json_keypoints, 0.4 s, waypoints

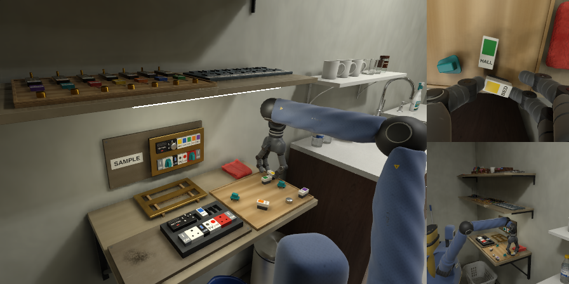R 759 -218 43, 1 0 -100, 88 48 1, 44, tips 0 -31 177, 15 42 178, -15 28 179. Base. Camera -209 233 602, 91 -17 -38, -17 -98 2
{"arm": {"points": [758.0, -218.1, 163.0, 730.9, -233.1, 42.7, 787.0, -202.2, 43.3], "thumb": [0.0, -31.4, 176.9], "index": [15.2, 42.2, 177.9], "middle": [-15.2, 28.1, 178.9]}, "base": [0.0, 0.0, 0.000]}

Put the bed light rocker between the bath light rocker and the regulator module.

{"arm": {"points": [758.9, -216.6, 185.0, 737.3, -229.1, 65.1, 779.9, -205.1, 64.9], "thumb": [0.0, -19.5, 173.4], "index": [15.2, 41.8, 178.6], "middle": [-15.2, 13.2, 174.3]}, "base": [-0.1, 0.1, 0.000]}
